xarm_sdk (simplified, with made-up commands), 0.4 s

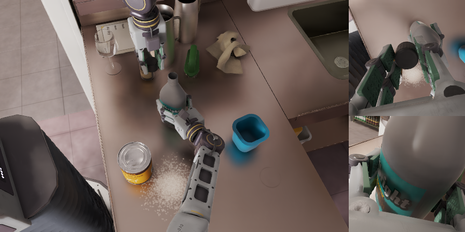R 624 8 115, -1 99 -17, 100 1 0, 76. L 576 35 320, 1 1 -100, 99 -16 1, 34. Camera 364 -458 930, 25 43 -86, 87 -50 0
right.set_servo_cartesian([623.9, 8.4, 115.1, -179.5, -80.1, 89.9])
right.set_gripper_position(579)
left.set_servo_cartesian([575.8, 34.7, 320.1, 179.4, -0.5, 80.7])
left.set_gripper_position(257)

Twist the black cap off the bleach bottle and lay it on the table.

right.set_servo_cartesian([623.8, 8.6, 122.5, -179.4, -80.0, 89.8])
right.set_gripper_position(506)
left.set_servo_cartesian([507.5, 91.0, 276.4, 179.7, -0.3, 67.0])
left.set_gripper_position(3)
